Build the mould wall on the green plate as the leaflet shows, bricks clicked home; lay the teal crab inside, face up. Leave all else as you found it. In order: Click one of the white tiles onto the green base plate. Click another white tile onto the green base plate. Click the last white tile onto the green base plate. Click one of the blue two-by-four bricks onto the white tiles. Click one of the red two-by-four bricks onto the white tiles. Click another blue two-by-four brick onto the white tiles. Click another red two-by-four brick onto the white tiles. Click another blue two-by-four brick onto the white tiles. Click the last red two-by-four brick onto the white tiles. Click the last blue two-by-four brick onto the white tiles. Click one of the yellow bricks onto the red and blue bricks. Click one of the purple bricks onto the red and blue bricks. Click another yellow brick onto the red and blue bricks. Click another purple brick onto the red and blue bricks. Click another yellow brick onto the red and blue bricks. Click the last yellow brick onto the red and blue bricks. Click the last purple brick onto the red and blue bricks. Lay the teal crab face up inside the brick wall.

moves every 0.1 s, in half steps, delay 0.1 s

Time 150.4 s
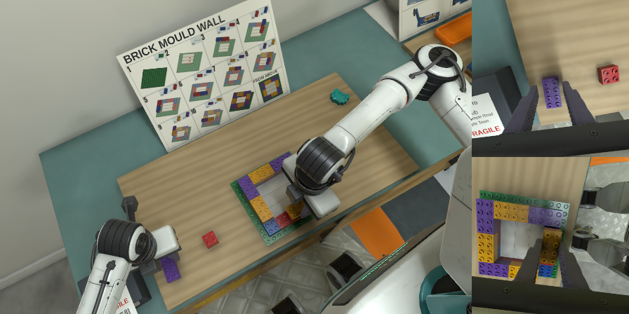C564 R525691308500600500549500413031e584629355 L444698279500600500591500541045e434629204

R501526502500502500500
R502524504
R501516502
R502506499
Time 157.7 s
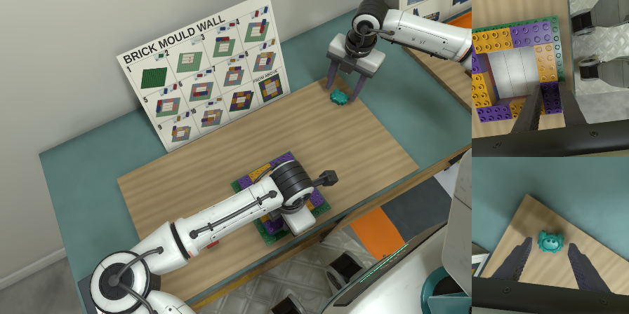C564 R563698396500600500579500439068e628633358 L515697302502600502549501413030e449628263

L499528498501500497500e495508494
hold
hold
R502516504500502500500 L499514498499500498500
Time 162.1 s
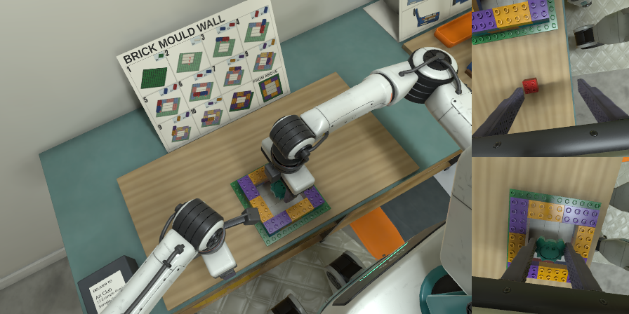C564 R515692321500600500548500412052e582630355 L477688282500600500546500411100e434625221

R501530502
R501538502
R500534500
R500524500
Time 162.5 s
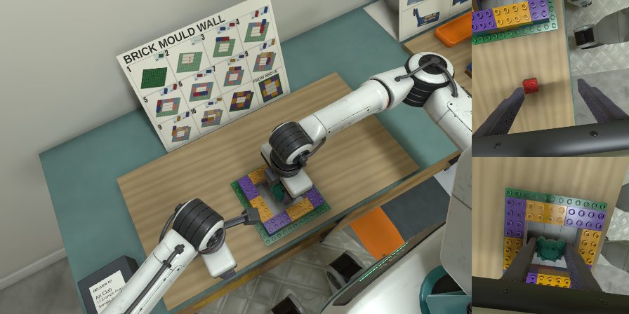C564 R515699321500600500548500412052e582633355 L477688282500600500546500411100e434625221

R500514500
R500510500
hold
hold
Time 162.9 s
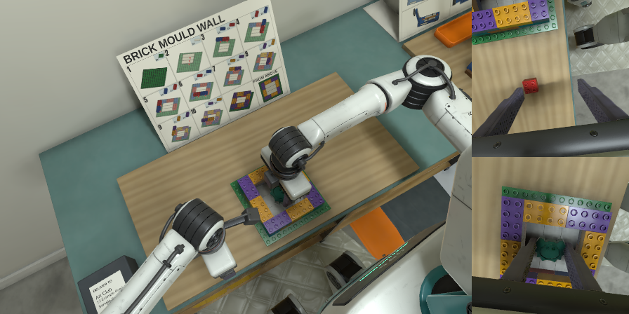C564 R515702321500600500548500412052e582635355 L477688282500600500546500411100e434625221

hold
hold
R500500500500500500510
R500500500500500500508
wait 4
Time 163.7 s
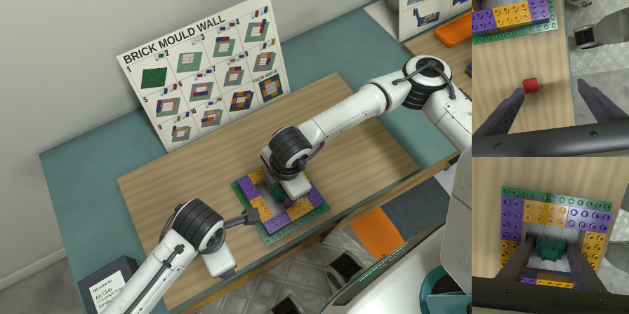C564 R515702321500600500548500412060e582635354 L477688282500600500546500411100e434625221

R500496500
R500474500
R501448502500500500540
R509424504
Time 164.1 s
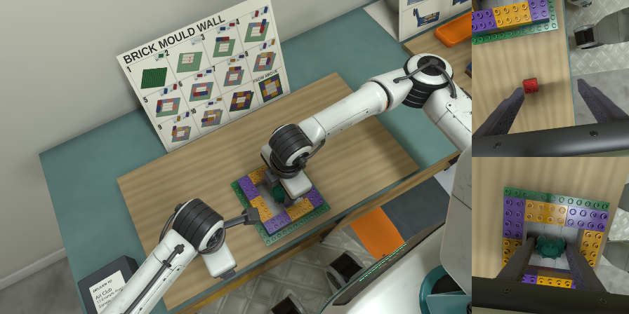C564 R515698321500600500548500412060e582634355 L477688282500600500546500411100e434625221

R520410508
R541412519
R562426534
R580446543
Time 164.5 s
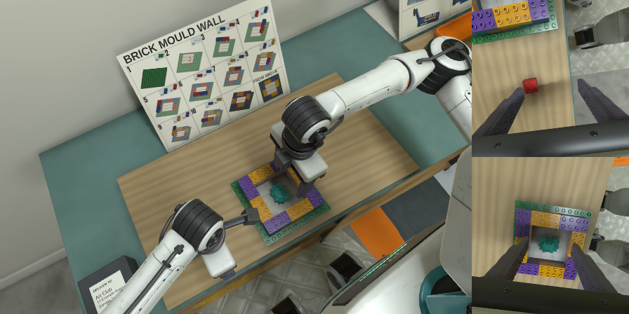C564 R522680324500600500548500412090e587625356 L477688282500600500546500411100e434625221

R589466547e598470516
R591486548e606472509
R585500544
R566514534
